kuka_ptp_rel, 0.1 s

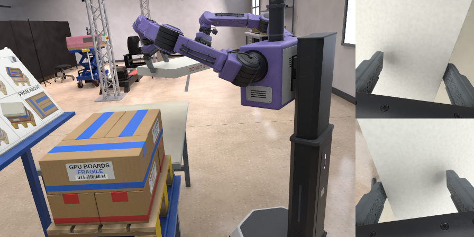R joints 127 37 67 78 -15 -100 70, 560 -151 382, 2 36 -93, 4 93 36, 94. L joints 125 36 67 71 -12 -106 62, 576 172 382, -2 -36 -93, 5 93 -36, 94. Torso joints 711. Base. Camera -439 1152 565, 65 -69 -32, -74 -66 -9

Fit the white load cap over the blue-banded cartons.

R: PTP_REL {A1 -0.08, A2 -0.03, A3 0.00, A4 -0.14, A5 0.02, A6 -0.03, A7 -0.08}
L: PTP_REL {A1 -0.08, A2 -0.14, A3 0.00, A4 -0.18, A5 0.03, A6 -0.03, A7 -0.02}
SET_base({forward -27.4, left -0.1, turn_left 0.28})
